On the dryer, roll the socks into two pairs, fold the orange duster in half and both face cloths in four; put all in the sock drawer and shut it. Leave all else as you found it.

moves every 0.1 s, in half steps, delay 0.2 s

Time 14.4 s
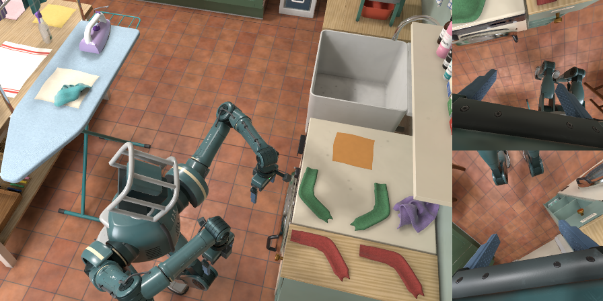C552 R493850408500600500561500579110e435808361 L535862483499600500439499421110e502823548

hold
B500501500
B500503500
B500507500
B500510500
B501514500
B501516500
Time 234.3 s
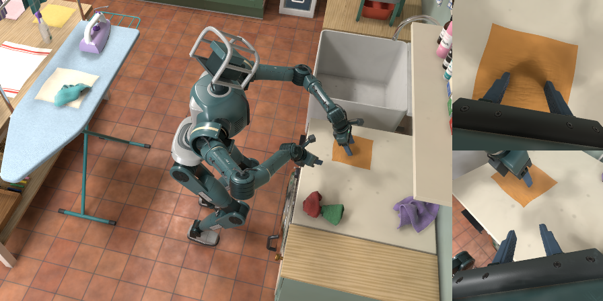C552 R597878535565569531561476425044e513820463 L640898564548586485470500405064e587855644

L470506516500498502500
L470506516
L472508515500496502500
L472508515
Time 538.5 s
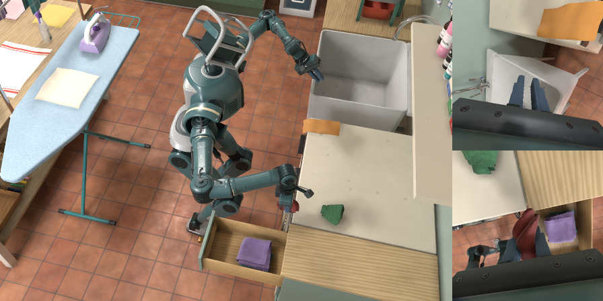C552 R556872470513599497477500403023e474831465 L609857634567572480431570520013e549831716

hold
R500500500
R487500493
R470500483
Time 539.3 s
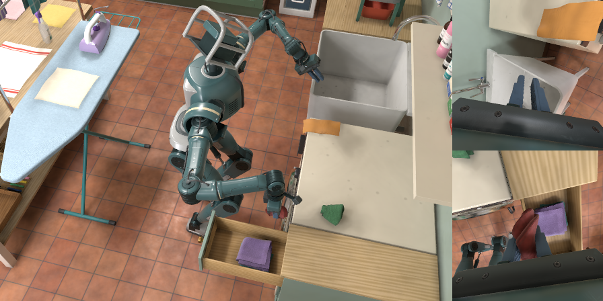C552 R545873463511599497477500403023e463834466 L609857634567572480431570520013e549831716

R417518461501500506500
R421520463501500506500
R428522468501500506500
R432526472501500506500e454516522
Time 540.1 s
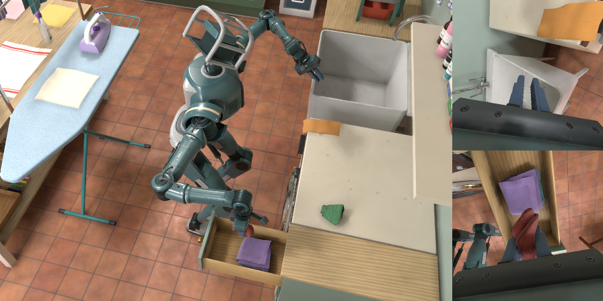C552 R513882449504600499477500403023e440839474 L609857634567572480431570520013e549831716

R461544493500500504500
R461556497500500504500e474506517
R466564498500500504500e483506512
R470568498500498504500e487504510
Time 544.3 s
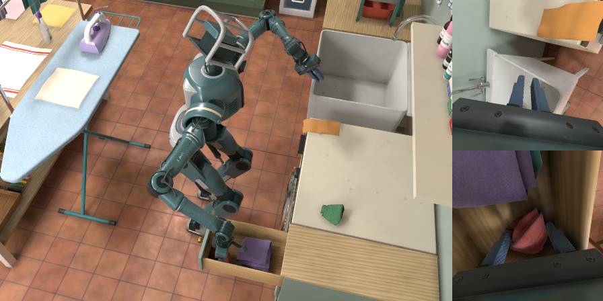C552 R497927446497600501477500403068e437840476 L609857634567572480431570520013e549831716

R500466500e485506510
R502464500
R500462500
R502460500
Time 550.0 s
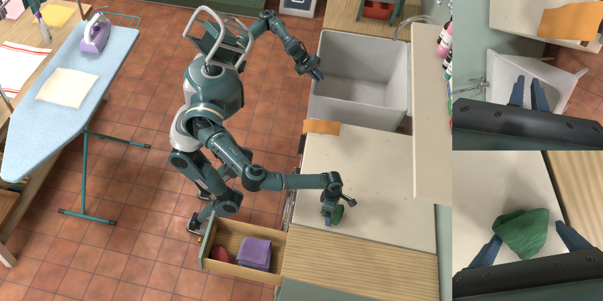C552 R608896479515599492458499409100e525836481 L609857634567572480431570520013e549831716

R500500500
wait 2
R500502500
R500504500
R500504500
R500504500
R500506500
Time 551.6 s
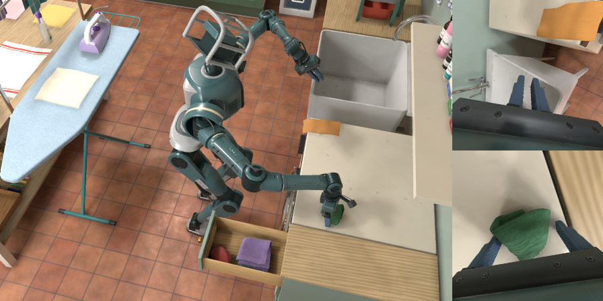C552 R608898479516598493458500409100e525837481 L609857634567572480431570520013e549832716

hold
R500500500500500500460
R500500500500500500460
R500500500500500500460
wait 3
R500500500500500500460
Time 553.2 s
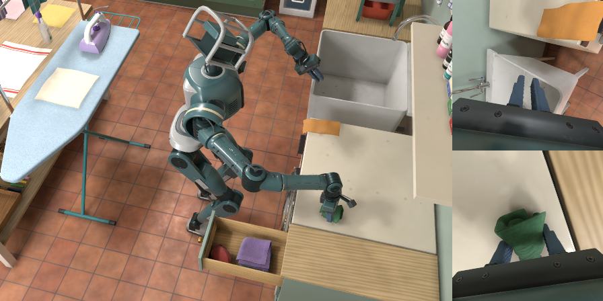C552 R608898479516598492458500409043e525836481 L609857634567572480431570520013e550832716

R500500500500500500490
hold
hold
hold
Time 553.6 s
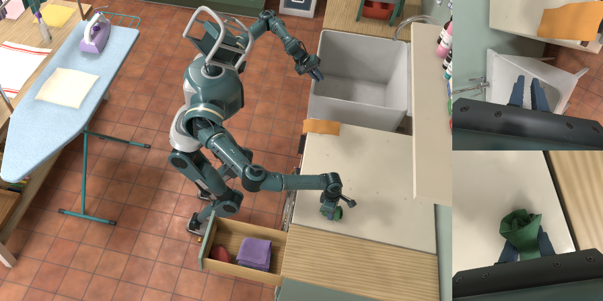C552 R608898479516598493458500409030e525836481 L609857634567572480431570520013e550832716

hold
hold
hold
hold
hold
hold
hold
hold
hold
hold
hold
hold
hold
R500502500500500500492
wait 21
R500494500
R500488500
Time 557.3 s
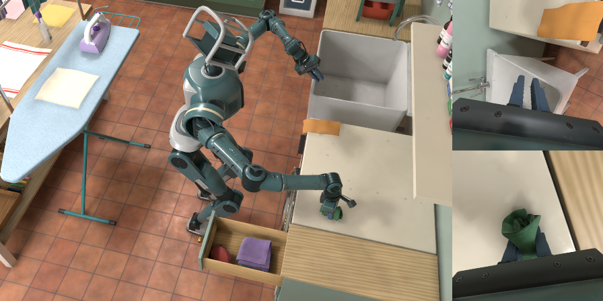C552 R608898479516598493458500409023e525837481 L609857634567572480431570520013e550832716

R498480500
R496472502500502500500
R496466502
R494464503
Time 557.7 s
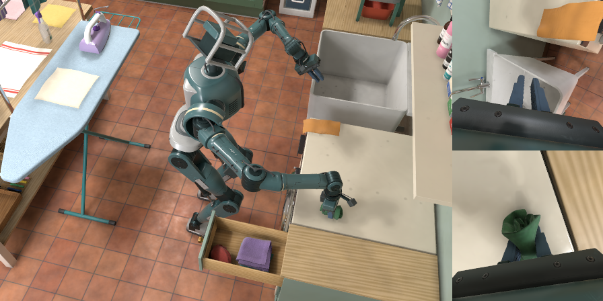C552 R608894479516598492458500409023e524835481 L609857634567572480431570520013e550832716

R488458499
R480452498502498502500
R469448496502496504500
R457448495
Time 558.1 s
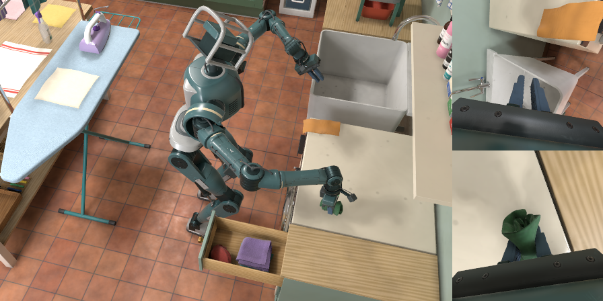C552 R605885479515599493458500409023e521831479 L609857634567572480431570520013e550832716

R448458490500496504500
R442472489502496504500
R436486485503496506500
R429492482503496506500
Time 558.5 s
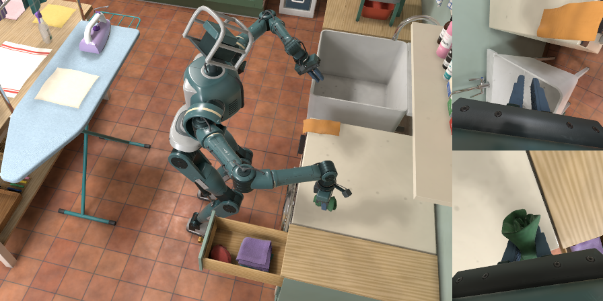C552 R595876477513599494461500408023e513828474 L609857634567572480431570520013e549832716

R423496477503494506500
R417496476502494504500
R412498474500496504500
R408498473500496504500
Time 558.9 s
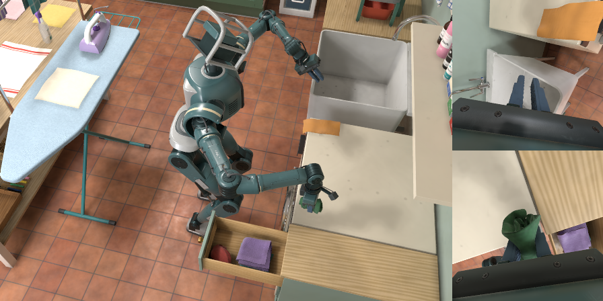C552 R579875473510599496465500407023e498829468 L609857634567572480431570520013e549832716

R404498473503494506500
R404498475503494506500
R407498481503496506500
R412498484503496506500
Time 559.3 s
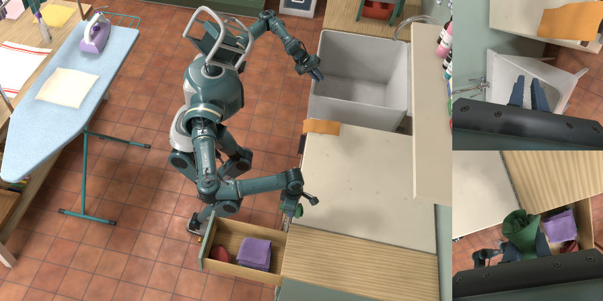C552 R558874467507600497468500405023e480832465 L609857634567572480431570520013e549832716

R412502490501496506500
R413506496501496506500
R411512500503494506500
R409518501503494506500
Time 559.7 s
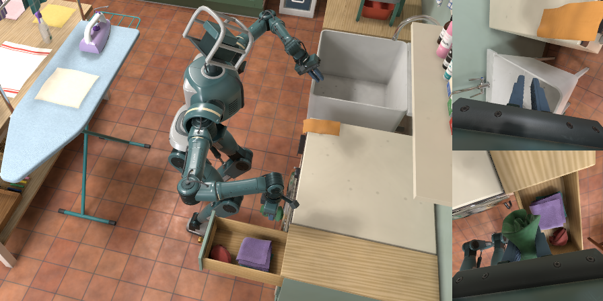C552 R539875464504600498471499404023e463834466 L609857634567572480431570520013e549832716

R410526503503496506500
R416530504501496506500e423520531
R424534505501494506500
R436536506
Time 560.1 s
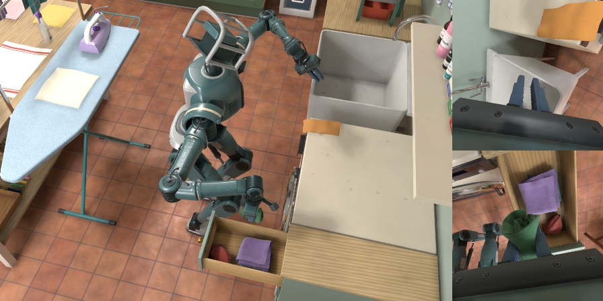C552 R520880464500600499475500403023e446837471 L609857634567572480431570520013e549831716

R448542506502498504500
R461544507502498504500
R466550506
R470554504
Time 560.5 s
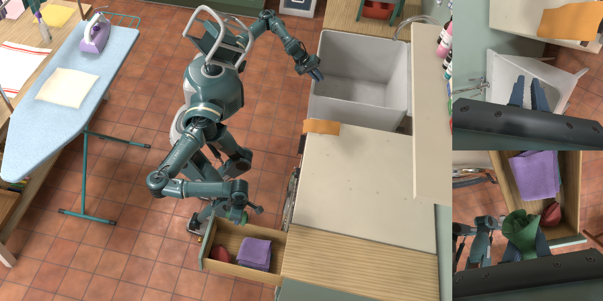C552 R509889466498600501477500403022e436839477 L609857634567572480431569520013e549831716

R474558503e480502514
R478558505500500502500e487502510
R484556504e495502505
R490550501e496500502
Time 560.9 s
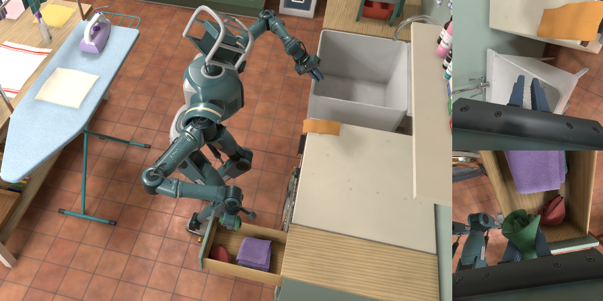C552 R503901466497600501477500403022e431839480 L609857634567572480431570520013e549832716

R494546501
R496542500
R498540500
R500538500
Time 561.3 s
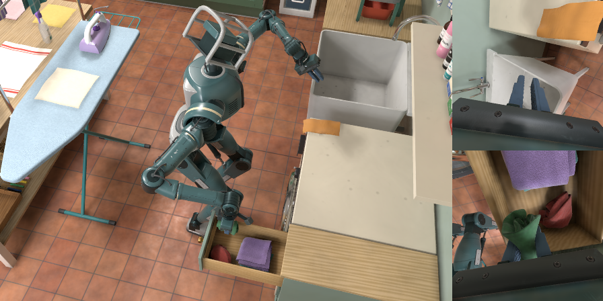C552 R502911467496600501477500403022e431839480 L609857634567572480431570520013e549831716

R500532500
R498526502
R498520502
R500514500
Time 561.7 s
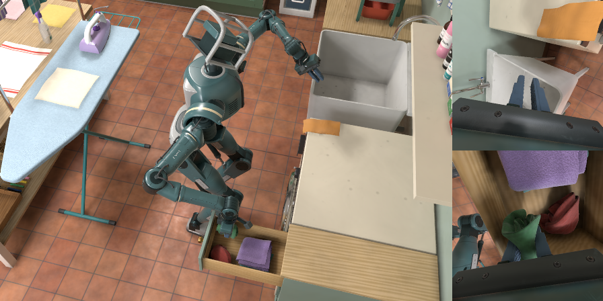C552 R502918467496600501477500403022e433838478 L609857634567572480431570520013e549831716

hold
R500502500
hold
hold
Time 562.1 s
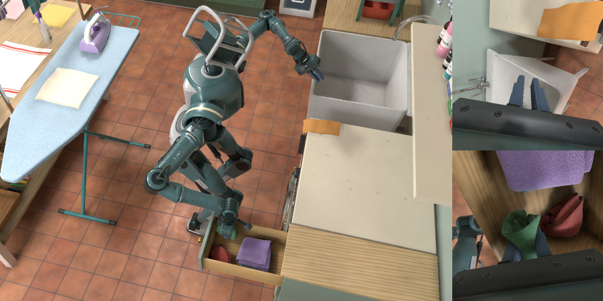C552 R502920467496600501477500403022e434838478 L609857634567572480431570520013e549831716

R500502500
R500504500
R500506500e502506500
R502508500e500508500
R502510500
R500512500
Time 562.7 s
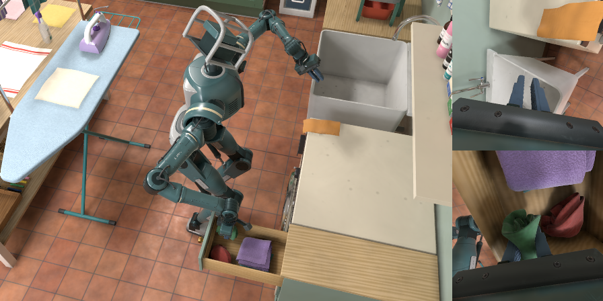C552 R502921467496600501477500403022e434839478 L609857634567572480431570520013e549831716

R500512498
R500512498500498500500
R500512500
R500512500
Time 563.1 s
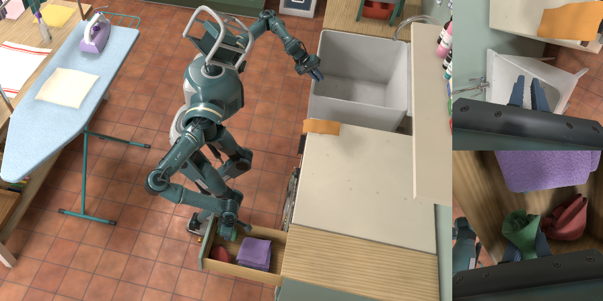C552 R502924466496600501477500403022e435839477 L609857634567572480431570520013e549831716

R500510500
R500510500
R500512500
R502512500
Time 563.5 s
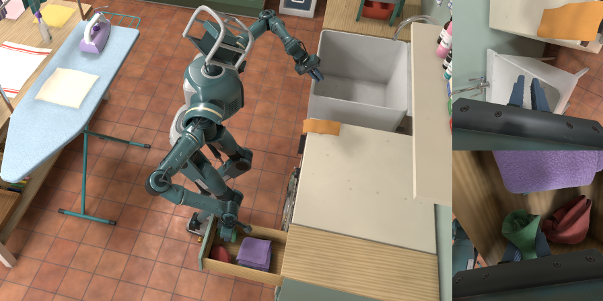C552 R502926466496600501478500403022e436839476 L609857634567572480431570520013e549831716

R502512500
R500510500
R500508500
R500504500
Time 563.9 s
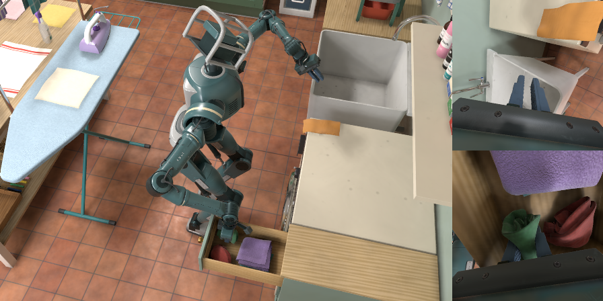C552 R502929466496600501478500403022e438839475 L609857634567572480431570520013e549831716

R500502500
hold
hold
hold
R500500500500500500533
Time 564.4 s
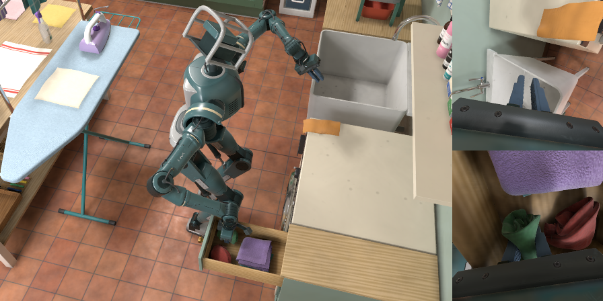C552 R502930466496600501478500403022e438839475 L609857634567572480431570520013e549831716

hold
hold
hold
hold
hold
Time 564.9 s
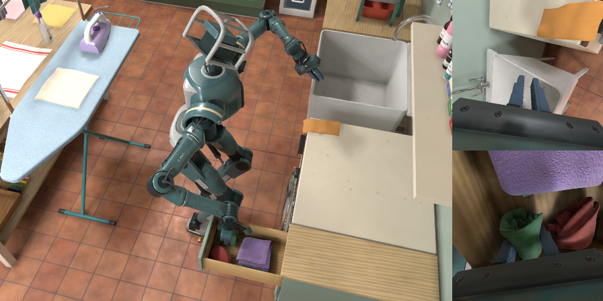C552 R502930466496600501478500403047e438839475 L609857634567572480431570520013e549831716

hold
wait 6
R500496500
R500492500
R500488500
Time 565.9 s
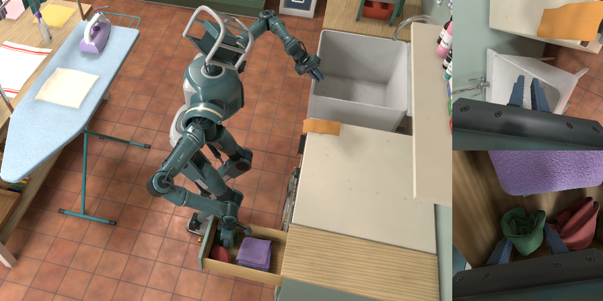C552 R502930466496600501478500403055e438839475 L609857634567572480431570520013e549831716

R500484500
R500478500
R500474500
R500472498502500498500
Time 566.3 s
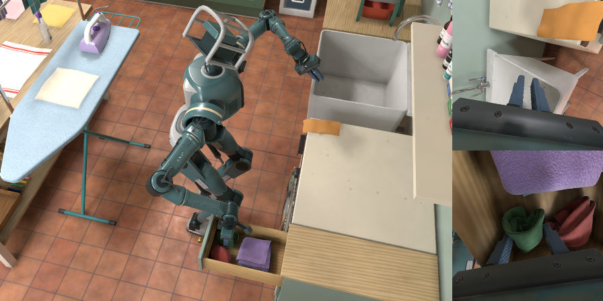C552 R502927466496600501478500403055e437838476 L609857634567572480431570520013e549831716

R500470500e487504510
R502464500500500500500e485506510
R502460500e491504507
R502458498e491504507
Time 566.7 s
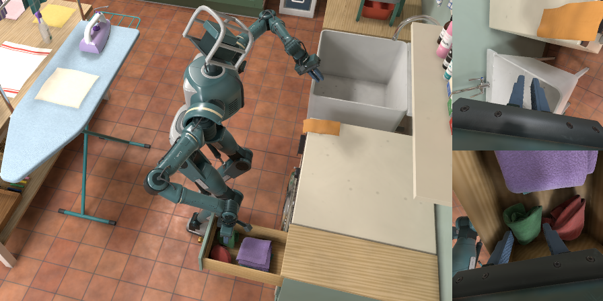C552 R502920466497600501478501402055e433839478 L609857634567572480431570520013e549832716

R502458498
R504456500
R506456499
R510456499
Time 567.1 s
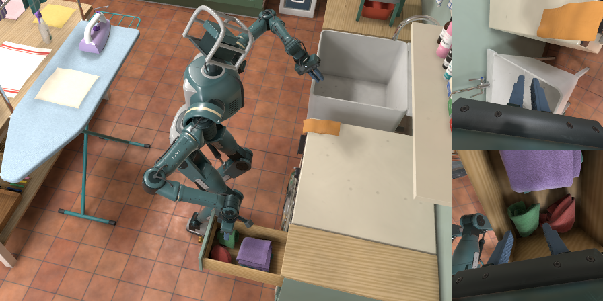C552 R502911466497600501478500402055e431839480 L609857634567572480431570520013e549831716

R512458499
R510468499
R506478499
R502488500
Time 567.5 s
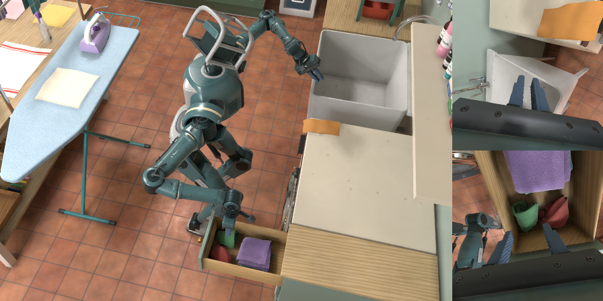C552 R504902466497600501478500402055e432839479 L609857634567572480431570520013e549831716

hold
hold
hold
R508492499498496498504
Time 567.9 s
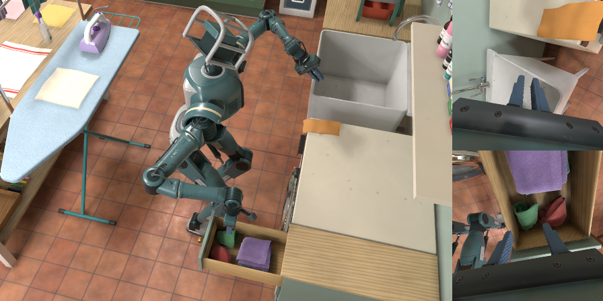C552 R505900466497600501478501402055e432839479 L609857634567572480431570520013e549831716

R518482500496490496500
R530470500491482495500e515504490
R538460500489476493500e521504487
R545456503487470491500e521504487
R549456504487468491500e524502485
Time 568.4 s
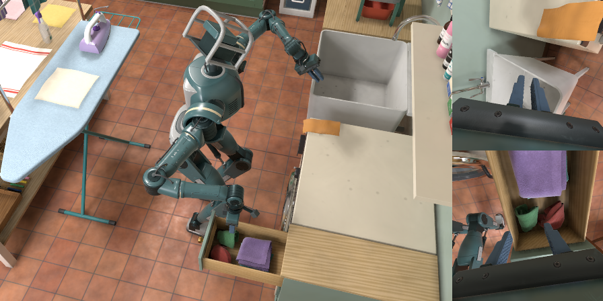C552 R509895466500600497487497401059e435839477 L609857634567572480431570520013e549832716

R551460508487468491500
R551466508487470491500
R552472510485470490500
R554478514485468490500
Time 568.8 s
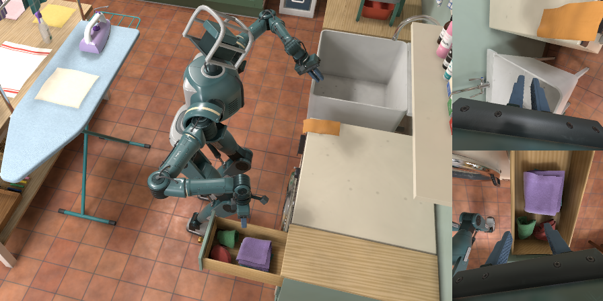C552 R520886467508599488510487401059e441839474 L609857634567572480431569520013e549831716

R556482516487468489500
R558486517487468491500
R561486519487468491500
R563486523487468489500
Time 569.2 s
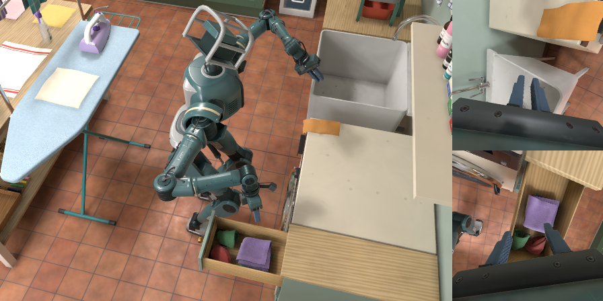C552 R531881470519596481531475408059e448837471 L609857634567572480431569520013e549831716

R564486527487470489500
R564488529487470489500
R562490533487468489500
R561490535485468490500
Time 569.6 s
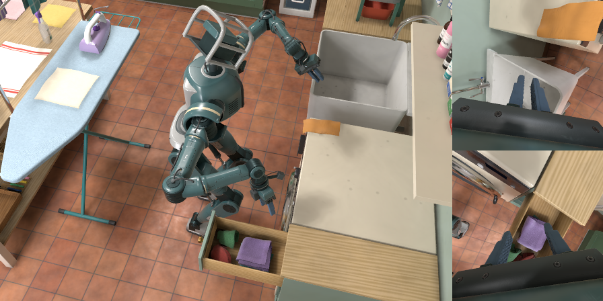C552 R545878476531592477549464421059e457835467 L609857634567572480431570520013e549831716

R555490540485470490500
R552492544487468489500
R546494549487468489500
R543496553487470489500
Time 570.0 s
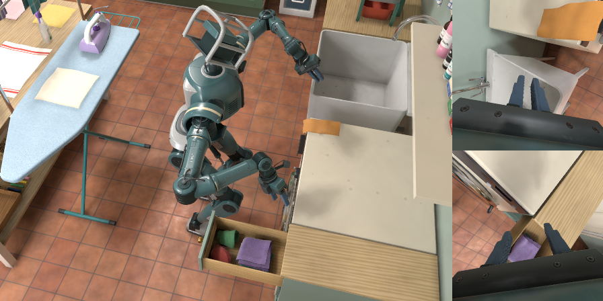C552 R557876484543587475562452438059e466834466 L609857634567572480431570520013e549831716

R538498562489474489500
R534502568491480491500
R536504580493482491500e570490500 Le498500500
R537506588493484491500e585486506
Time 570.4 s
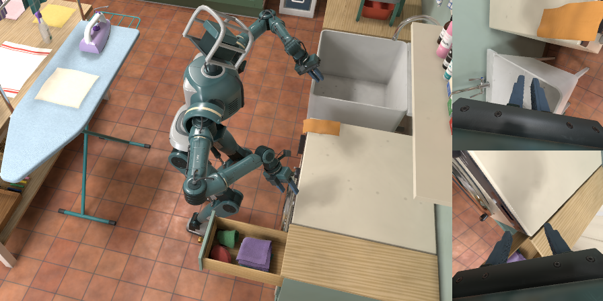C552 R566876496554581478569442457059e476833465 L609857634567572480431570520013e549831716

R538506596491484491500
R536508600491484491500
R534510603491482491500
R532510601493482491500e608498542
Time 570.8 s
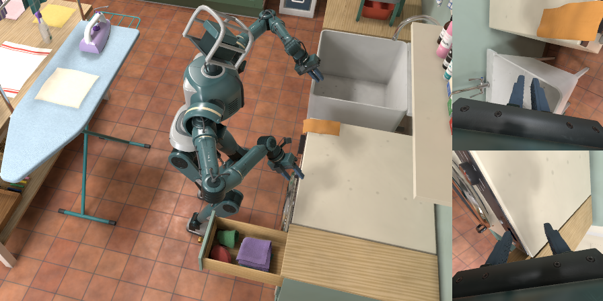C552 R574877515562576479569435469059e497831468 L609857634567572480431570520013e549831716

R530510597493484491500
R527510593493488491500
R518512588495492493500
R514514585497498492500
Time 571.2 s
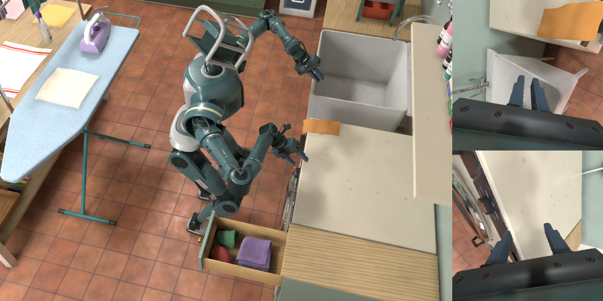C552 R581879537569570483568429482059e519832477 L609857634567572480431570520013e549831716

R508516588499500492500e583514575
R504518588499500492500
R502516586499500490500
R500518585499500492500e565494591
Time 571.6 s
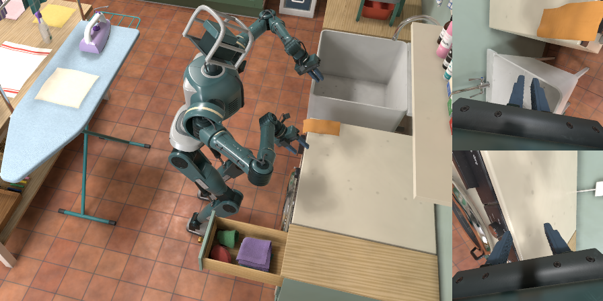C552 R583882555573566482564424485059e537835493 L609857634567572481431569520013e549831716

R500520583499498492500e558472598
R501520578497498492500e548464601
R502520572497500492500e538470604
R506520568497500492500e529470595
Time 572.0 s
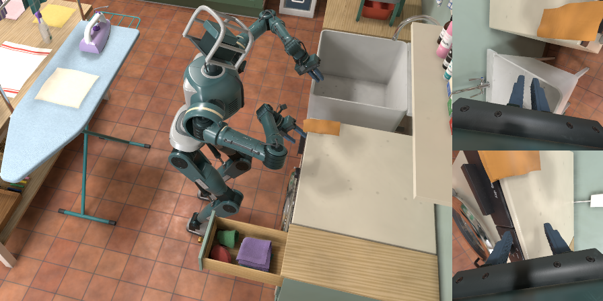C552 R583886574578560482559420486059e549832514 L609857634567572480431570520013e549831716

R509518561499500494500e519470590
R513520559499500494500e513484579
R516522554499500494500e508508568
R516522554500498496500
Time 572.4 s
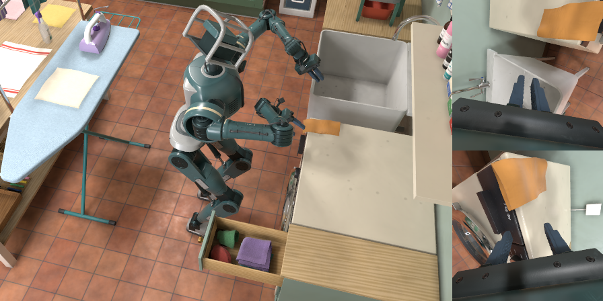C552 R585891588581555480554417487059e554827534 L609857634567572480431569520013e549831716

R516520548500498496500
R517518542499500494500
R516520530499500494500
R513518521
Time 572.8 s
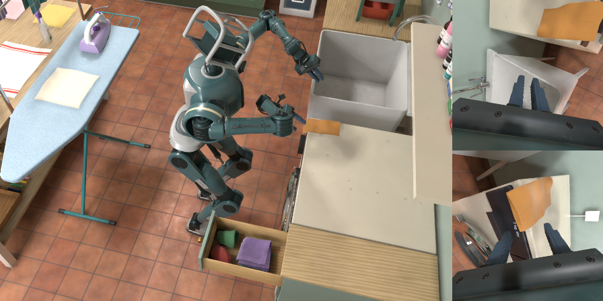C552 R588895599583552480551415488059e554831545 L609857634567572480431570520013e550832716

R513514511
R515512504
R512510501
R508506499
